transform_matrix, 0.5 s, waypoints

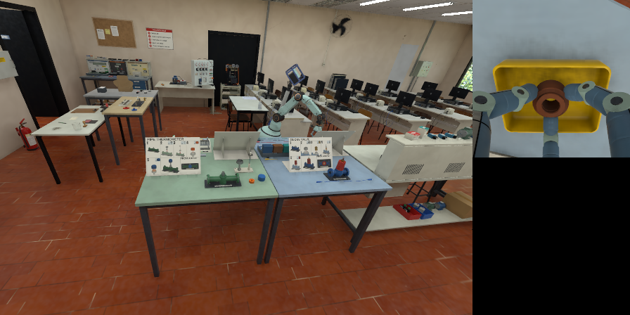R 468 -116 904, -1 0 -100, 88 48 -1, 33, tips 0 -25 145, 21 12 145, -21 12 146. Base. Camera 633 -2539 1823, -38 78 -49, 88 47 7
matrix: -0.476 0.880 -0.006 0.468 0.880 0.476 -0.001 -0.116 0.002 -0.006 -1.000 0.904; gripper: 0.033; thumb: 0.000 -0.025 0.145; index: 0.021 0.012 0.145; middle: -0.021 0.012 0.146
base: 0.000 0.000 0.000

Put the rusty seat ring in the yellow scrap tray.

matrix: -0.475 0.880 -0.004 0.468 0.880 0.475 -0.002 -0.116 0.001 -0.005 -1.000 0.884; gripper: 0.019; thumb: -0.001 -0.017 0.142; index: 0.013 0.008 0.142; middle: -0.011 0.005 0.142
